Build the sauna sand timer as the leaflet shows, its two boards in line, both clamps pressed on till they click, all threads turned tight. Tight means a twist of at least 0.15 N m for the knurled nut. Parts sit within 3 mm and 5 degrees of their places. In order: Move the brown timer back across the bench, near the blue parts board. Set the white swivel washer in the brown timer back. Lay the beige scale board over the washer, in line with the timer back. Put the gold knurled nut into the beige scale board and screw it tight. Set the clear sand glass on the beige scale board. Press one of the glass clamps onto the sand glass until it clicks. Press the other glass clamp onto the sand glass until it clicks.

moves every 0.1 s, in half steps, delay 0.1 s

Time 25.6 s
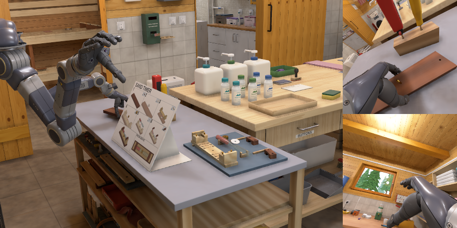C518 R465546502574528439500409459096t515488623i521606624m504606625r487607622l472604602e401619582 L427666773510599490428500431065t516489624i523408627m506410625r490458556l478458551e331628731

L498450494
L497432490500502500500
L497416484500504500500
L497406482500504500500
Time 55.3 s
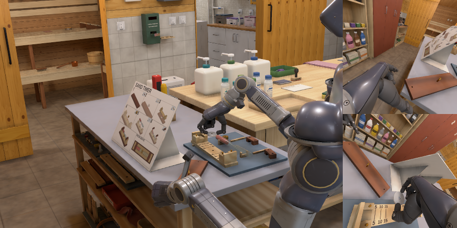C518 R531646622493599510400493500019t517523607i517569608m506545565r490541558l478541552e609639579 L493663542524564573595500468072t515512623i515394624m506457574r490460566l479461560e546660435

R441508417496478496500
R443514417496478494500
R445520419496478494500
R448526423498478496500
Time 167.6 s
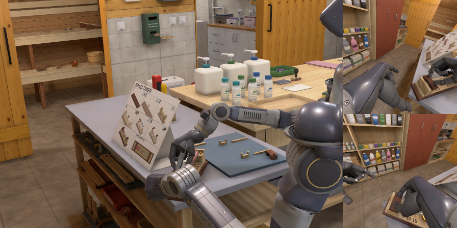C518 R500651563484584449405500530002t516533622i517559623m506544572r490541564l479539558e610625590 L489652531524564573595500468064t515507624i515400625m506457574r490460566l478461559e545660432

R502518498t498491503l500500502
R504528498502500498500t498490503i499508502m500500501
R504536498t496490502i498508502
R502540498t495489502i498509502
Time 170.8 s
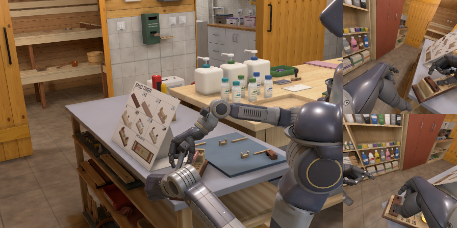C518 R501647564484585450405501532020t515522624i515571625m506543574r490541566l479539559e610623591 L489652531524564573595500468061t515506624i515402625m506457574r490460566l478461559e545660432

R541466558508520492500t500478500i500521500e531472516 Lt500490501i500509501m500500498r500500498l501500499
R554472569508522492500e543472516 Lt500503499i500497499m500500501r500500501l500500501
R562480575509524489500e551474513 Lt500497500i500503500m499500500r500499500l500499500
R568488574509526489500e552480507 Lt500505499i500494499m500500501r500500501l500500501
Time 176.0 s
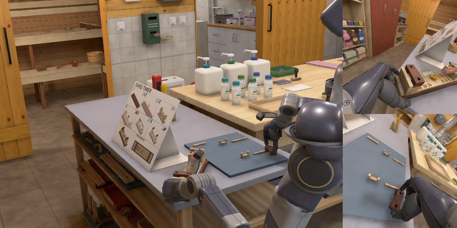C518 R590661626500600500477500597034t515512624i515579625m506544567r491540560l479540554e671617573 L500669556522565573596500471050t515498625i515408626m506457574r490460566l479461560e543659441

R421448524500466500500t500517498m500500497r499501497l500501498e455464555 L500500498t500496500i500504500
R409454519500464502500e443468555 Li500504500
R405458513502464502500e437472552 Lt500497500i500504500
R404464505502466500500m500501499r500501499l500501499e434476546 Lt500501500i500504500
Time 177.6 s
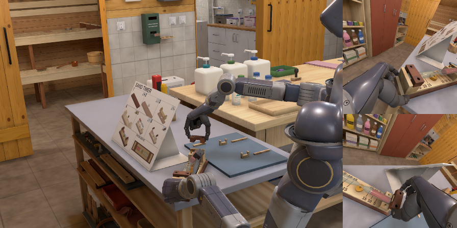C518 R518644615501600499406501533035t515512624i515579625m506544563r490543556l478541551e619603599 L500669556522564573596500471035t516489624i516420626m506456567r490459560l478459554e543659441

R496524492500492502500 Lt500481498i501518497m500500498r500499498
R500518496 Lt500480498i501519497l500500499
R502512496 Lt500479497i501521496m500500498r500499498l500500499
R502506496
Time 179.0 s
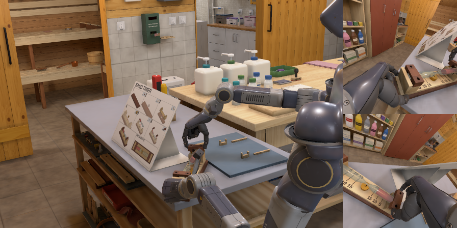C518 R516651612501600499404501528035t515512624i515579625m506544563r490543556l478541551e619608598 L500669556522564573596500471035t516488624i516421625m506455563r489457556l478458551e543659441

R500510498
R500508498
R500504496
R500502498
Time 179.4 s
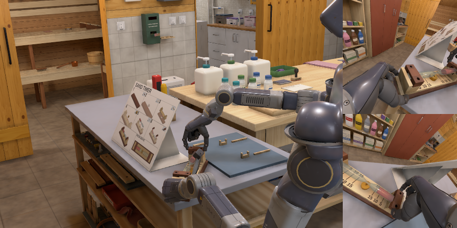C518 R516654612501600499404501528035t515512624i515579625m506544563r490543556l478541551e619609597 L500669556522564573596500471035t516488624i516421625m506455563r489457556l478458551e543659441

hold
hold
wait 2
Rt500513499i502488499
Rt500504500i501496500
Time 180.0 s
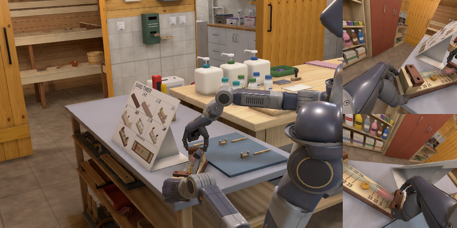C518 R516654612501600499404501528035t515512624i515579625m506544563r490543556l478541551e619609597 L500669556522564573596500471035t516488624i516421625m506455563r489457556l478458551e543659441

Rt500499500i500501500
Rt500498500i499502500
Rt500497500i499503500
Rt500497500i500503500
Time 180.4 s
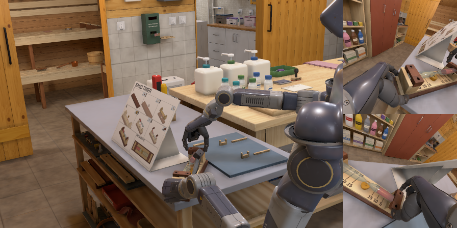C518 R516654612501600499404501528038t515510624i515582625m506544563r490543556l478541551e619609597 L500669556522564573596500471035t516488624i516421625m506455563r489457556l478458551e543659441

hold
Rt501500500i500502500m500499505r500500503l500499501
Ri500501500m500500506r500499504l501498505
R502492496t500501500m500500507r500498507l500499504
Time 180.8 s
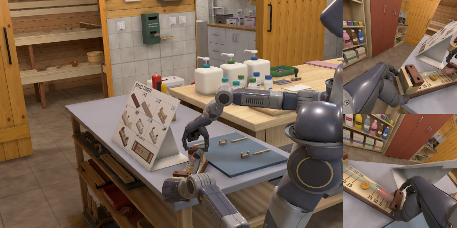C518 R516654612501600499404501528041t515508624i515584625m506544566r490542557l478541552e619609597 L500669556522564573596500471035t516488624i516421625m506455563r489457556l478458551e543659441

R502484496m500500506r500499504l500499503
R500480498m500499505r500500504l500500502e498482504
R500480498r500500502e498482504
R502486498m500500502r500500502l500500502e498496500
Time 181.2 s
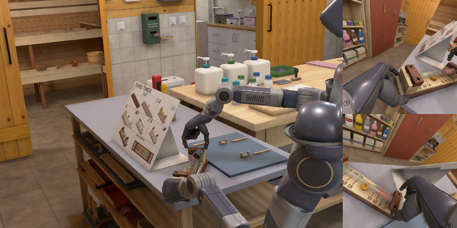C518 R516651612500600499404501528040t515508624i515585625m506543573r490541563l478540556e619607598 L500669556522564573596500471035t516488624i516421625m506455563r489457556l478458551e543659441

Rr500500502e498500500
Rr500500502l500500502
hold
Rt500503500i500496500r500499501l501499502
Rt500511500i500488500
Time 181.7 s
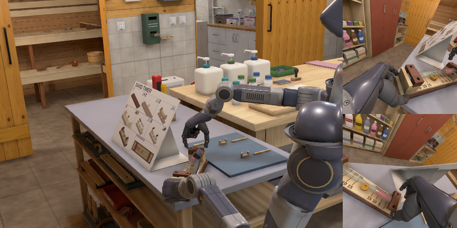C518 R516650612501600499404501528040t515508624i515585625m506543574r490541566l478540559e619606598 L500669556522564573596500471035t516488624i516421625m506455563r489457556l478458551e543659441

Rt500511500i500488500
Rt500510500i500488500
Rt500509500i500494500
R502498498t500508500i500494500
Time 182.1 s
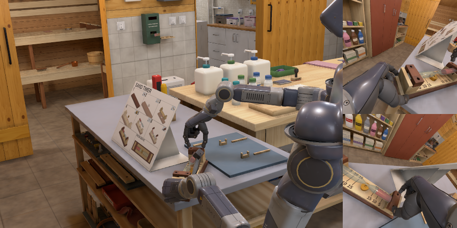C518 R516650612501600499404501528024t515519625i515573626m506543574r490540566l479539560e619606598 L500669556522564573596500471035t516488624i516421625m506455563r489457556l478458551e543659441

R502498498502500502500t501502499i501494499l500501499
R502500498t500502500i500497500
Rt500503499i500496499
Rt501510498i501492498m500500497r500500498l500500498
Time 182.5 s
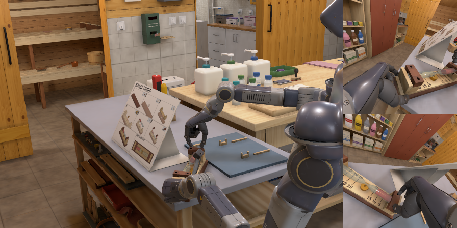C518 R516650612500600500404500528015t515525624i515566625m506543574r490540566l479539559e619607598 L500669556522564573596500471035t516488624i516421625m506455563r489457556l478458551e543659441

Rt500501500i500499500m499500500r499500500l500500501
R500504498i500503501m500500501
R500510498r500500501
R500514498
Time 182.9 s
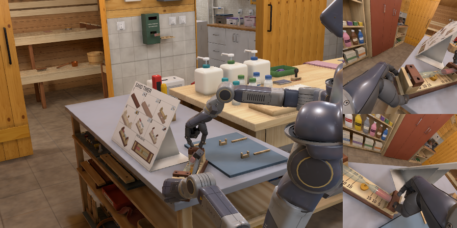C518 R516651612500600500404500528010t515529624i516564625m506543574r490540566l478539559e619607598 L500669556522564573596500471035t516488624i516421625m506455563r489457556l478458551e543659441

R502516498i499502500
R502522498
R502528498
R502532498i500503501
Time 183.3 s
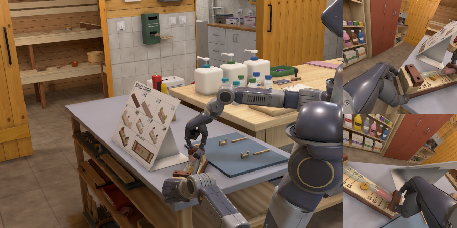C518 R516652612499600500404499528012t514527624i515565625m506543575r490540566l478539560e619608597 L500669556522564573596500471035t516488624i516420625m506455563r489457556l478458551e543659441

R502534500t501499501
hold
R502532500i500503501
R502524500498500498500t502499502i499504501
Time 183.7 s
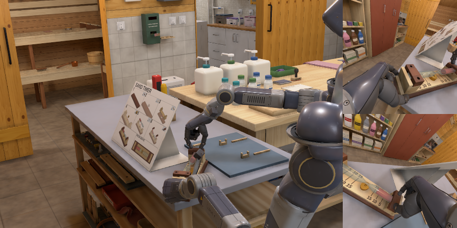C518 R516652612499600501404499528012t514527624i515565625m506543575r490540566l478539560e619608597 L500669556522564573596501471035t516487624i515420625m506455563r489457556l478458551e543659441

R502514498
R502504498
R502494498
R502488498t502499500
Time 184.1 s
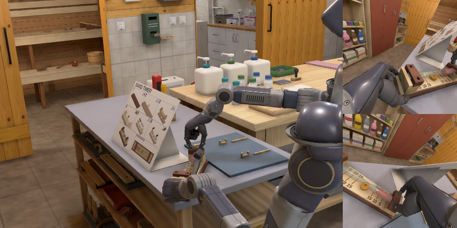C518 R516652612500600500404500528012t514527625i515567626m506543575r490540566l478539560e618608597 L500669556522564573596500471035t516488624i516420625m506455563r489457556l478458551e543659441

R502482498t502499500i500503500
Rt500500499i500499499
R502492498
Rt499500499i500498500
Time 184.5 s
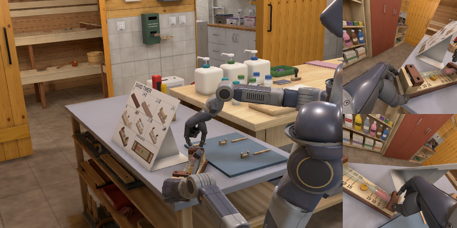C518 R516649612500600500404500528014t516526625i515569626m506544575r490540566l478539560e619607598 L500669556522564573596500471035t516488624i516420625m506455563r489457556l478458551e543659441

Lt500479497
R500496496t499495500i500504500 Lt499484498i501516498
R502484496t499487500i500513500e500488502 Lt500495500i501506500
R504466494502500502500t500479500i500520500e506482504 Lt500501500i500499500
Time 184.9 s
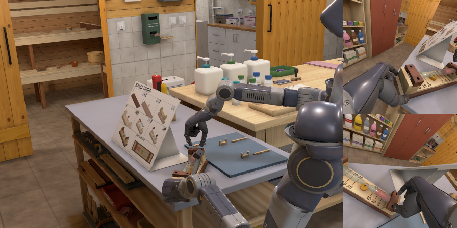C518 R516648612500600500404500528017t515524624i515569625m506543575r490540566l478539560e619607598 L500669556522564573596500471035t516488624i515420625m506455563r489457556l478458551e543659441

R517450485505500512500t500477500i500522500e530488502 Lt500502500i500498500
R531442474509500520500 L500498496t500503500i500497500
R540446468511500525500 L497490484t500504500i500495500
R544454462514500529500 L492480468t499512500i499487500m500501505r500502503l501502503
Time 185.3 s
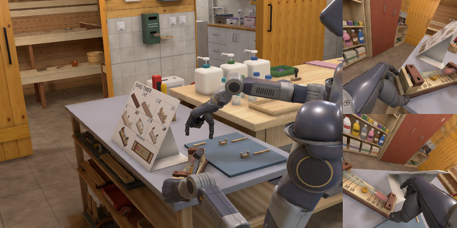C518 R521637609489599505405488528052t515500625i515593626m506543575r490540566l478539560e626604598 L499669556522565573596500471040t516491625i516417626m506455563r489457556l478458551e543659441

R546456459514500531500i500501500 L487468453t499516500i499482500m500502507r500501503l500501503
R546458459514500531500e574534470 L483462445i499486500m500502507r500502506l500501504
R544462464514500527500 L483462443m500500506r500501503
R538466466511500525500 L483462443m500500504r500500502l501502504
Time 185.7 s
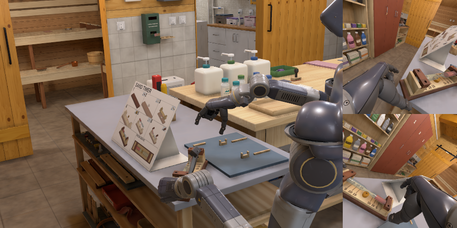C518 R530628601466593516410463525055t515499624i515594626m506543575r490540566l478539560e644612593 L496662546522564573596500471064t515507625i515399625m506457570r490459561l478459555e546660437

R527474474509500520500 L483462441m500500503r500500502
R517484483507500512500 L485462443i500499500l501501503
R510494491 L487468453r500500502e499498484
R504498496 L490478464r500500502
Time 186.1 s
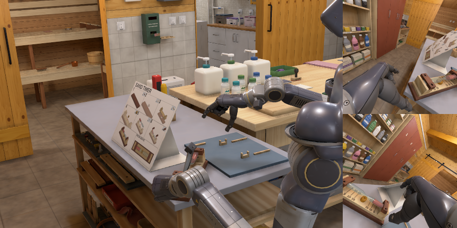C518 R535623597455587521416451523055t515499624i515594626m506543575r490540566l478539560e653619586 L493654533522564573596500471064t515507624i515400626m506457574r490459563l478461559e548661434

L495488480
hold
Lr500501501
hold
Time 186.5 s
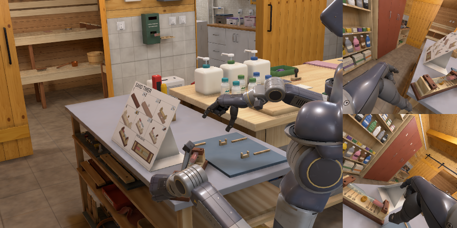C518 R535623597455587521416451523055t515499624i515594626m506543575r490540566l478539560e653619585 L492652530522564573596500471064t515507624i515400625m506457574r490459565l478461559e548661432

hold
hold
hold
hold
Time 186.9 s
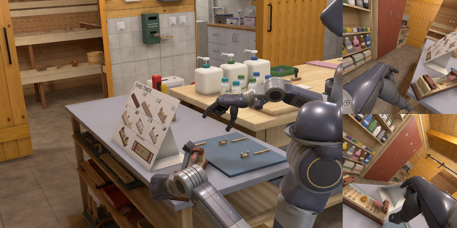C518 R535623597455587521416451523055t515499624i515594626m506543575r490540566l478539560e653619586 L492652530522565573596500471064t515507624i515400625m506457574r490460566l478461559e548661432

hold
hold
hold
hold
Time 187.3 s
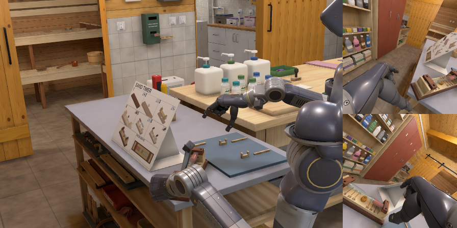C518 R535623597455587521416451523055t515499624i515594626m506543575r490540566l478539560e653619585 L492652530522565573596500471064t515507624i515400625m506457574r490460566l478461559e548661432

done
